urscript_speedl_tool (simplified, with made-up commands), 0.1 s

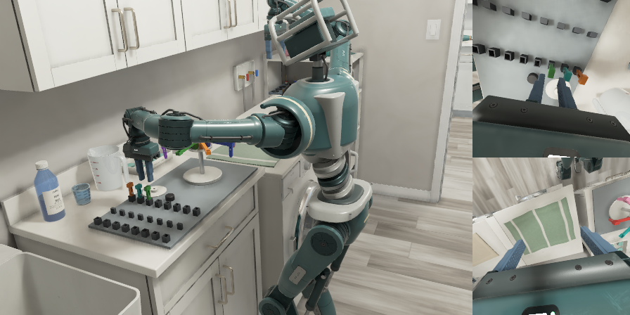R 150 262 1777, 0 100 0, -53 0 -85, 110. L -336 566 1273, 1 100 1, -89 0 46, 26. Base. Camera 680, -2 37 93, 100 6 0

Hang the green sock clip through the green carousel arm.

right: speedl(in_tool([0.000, 0.000, 0.000, 0.00, 0.00, 0.00]), a=5)
right: rq_move(0)
left: speedl(in_tool([-0.006, -0.002, 0.008, 0.00, 0.00, 0.00]), a=5)
left: rq_move(195)
set_base([0.000, 0.000, 0.00])
